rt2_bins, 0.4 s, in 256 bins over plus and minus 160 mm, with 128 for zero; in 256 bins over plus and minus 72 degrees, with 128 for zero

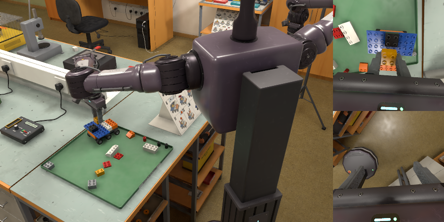R 390 -474 302, 0 0 -100, 0 -100 0, 110. L 501 437 116, 0 0 -100, 92 39 0, 30. Base. Camera -724 498 970, 78 -25 -57, -32 -95 -3

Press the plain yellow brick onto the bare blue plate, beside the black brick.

0 128 128 128 128 128 128 0 131 131 124 128 128 130 255 128 128 128
